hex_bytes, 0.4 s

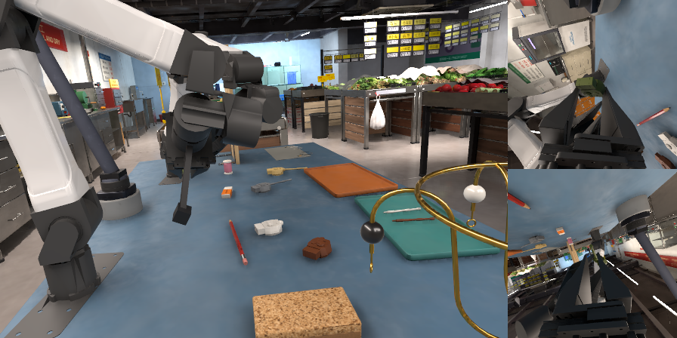R -141 156 579, -31 45 84, -95 -13 -28, 18. L -165 136 655, -72 44 -53, 58 81 -11, 40. Camera 274, -2 26 97, 100 8 0

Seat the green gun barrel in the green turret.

7E47CA7148267AA7C5C367C297D77954C89D7117ED
